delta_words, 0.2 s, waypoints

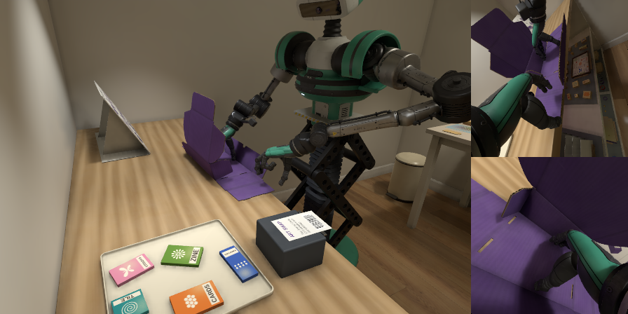R -56 459 1034, -2 100 -1, -88 -3 -48, 96, tips 15 -9 123, 21 105 125, 4 106 126, -12 107 121, -28 103 103. L 120 433 847, -25 97 -2, 79 19 -59, 67, tips 15 -6 124, 24 -88 125, 6 -88 125, -10 -40 66, -22 -39 60. Base. Camera 475, 0 39 92, 100 -1 0

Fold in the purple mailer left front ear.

R right 1 down 9 tipaway 1 tipright 2t500501500i500502499m502501500r500500500l500501499 L right 17 away 1 tipnear 5 cw 8 open 1t500500501i500500499m500500500r500500500l501500500 B500500500
